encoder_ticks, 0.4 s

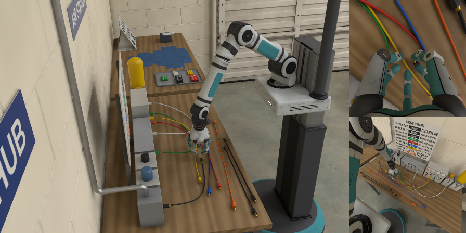R joints -21 46 105 -13 33 -53, 537 151 53, -1 -14 -99, 7 99 -14, 38, tips 0 -28 147, 25 -8 147, 16 22 147, -16 21 147, -25 -8 147. Torso joints 774. Base. Camera 805 1659 1118, -9 -87 -49, -99 13 -5
1809,2572,3242,1896,2422,1440,38,0,-28,147,25,-8,147,16,22,147,-16,21,147,-25,-8,147,774,0,0,2048

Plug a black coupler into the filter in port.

1779,2562,3230,1917,2447,1439,45,0,-30,147,28,-9,147,18,25,147,-18,24,147,-28,-10,147,774,0,0,2048
